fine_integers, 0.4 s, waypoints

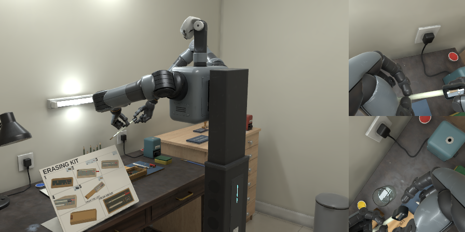R 600 -109 288, 16 87 -47, 26 -50 -83, 26, tips 17 17 124, 26 75 125, 6 44 74, -13 40 66. L 617 -42 246, -34 -58 -74, -90 -3 43, 0, tips 17 -37 108, 24 -51 110, 6 -45 64, -14 -43 56. Base. Camera -901 1301 696, 64 -75 -19, -76 -65 0
59958,-10888,28756,-20738,-1739,-3254,2566,1670,1724,12386,2607,7483,12499,560,4398,7437,-1310,4007,6633,61675,-4217,24582,18500,-15506,1578,0,1677,-3654,10786,2429,-5136,10966,560,-4507,6403,-1358,-4309,5629,0,0,0

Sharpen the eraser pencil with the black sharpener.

60009,-10982,28754,-20662,-3057,-3981,2572,1683,1738,12397,2582,7567,12492,560,4390,7284,-1334,4048,6600,61671,-4198,24494,18467,-15587,1631,0,2077,-4851,10188,2330,-3944,10064,560,-4520,6407,-1346,-4314,5614,22,-10,12
